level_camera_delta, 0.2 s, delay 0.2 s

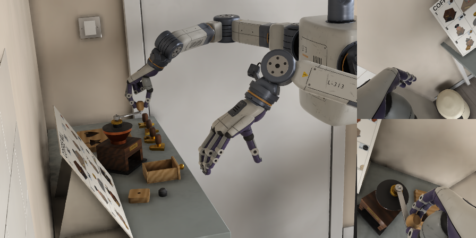R -162 548 1846, -2 100 -3, -98 -2 20, 21, tips 16 27 124, 24 63 125, 6 63 125, -10 43 56, -22 42 51. L 83 476 1133, 0 100 0, 97 0 23, 96, tips 15 12 123, 21 -106 124, 4 -106 125, -13 -107 122, -28 -104 102. Camera 747, -2 31 95, 100 6 0

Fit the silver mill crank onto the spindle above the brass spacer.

R502502496500506500485t502515496i498491497m500492497r500500500l500500500 L500500500
